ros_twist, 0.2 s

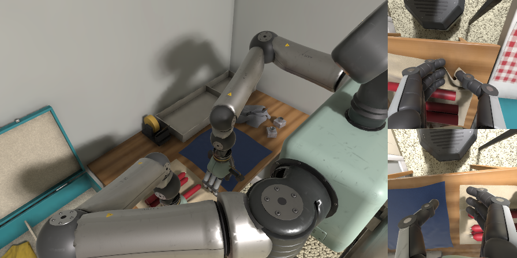R 363 25 47, 0 -1 -100, 1 100 -1, 55, tips 0 -37 145, 23 36 147, 0 36 147, -23 36 147. L 372 230 18, -1 -7 -100, 1 100 -7, 19, tips 0 15 141, 23 -22 145, 0 -22 145, -23 -22 145. Base. Camera -5 495 886, 53 -50 -69, -70 -71 -3

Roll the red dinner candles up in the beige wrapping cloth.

right_twist: {linear: {x: 0.000, y: 0.000, z: 0.000}, angular: {x: 0.00, y: 0.00, z: 0.00}}
right_gripper: {position: 0.056}
right_thumb: {thumb_x: 0.000, thumb_y: 0.000, thumb_z: 0.000}
right_index: {index_x: 0.000, index_y: 0.000, index_z: 0.000}
right_middle: {middle_x: 0.000, middle_y: 0.000, middle_z: 0.000}
right_ring: {ring_x: 0.000, ring_y: 0.000, ring_z: 0.000}
left_twist: {linear: {x: -0.001, y: 0.009, z: 0.000}, angular: {x: 0.03, y: -0.04, z: 0.00}}
left_gripper: {position: 0.027}
left_thumb: {thumb_x: 0.000, thumb_y: -0.031, thumb_z: -0.007}
left_index: {index_x: 0.000, index_y: 0.014, index_z: -0.003}
left_middle: {middle_x: 0.000, middle_y: 0.007, middle_z: -0.002}
left_ring: {ring_x: 0.000, ring_y: 0.014, ring_z: -0.003}
cmd_vel: {linear: {x: 0.000, y: 0.000}, angular: {z: 0.00}}
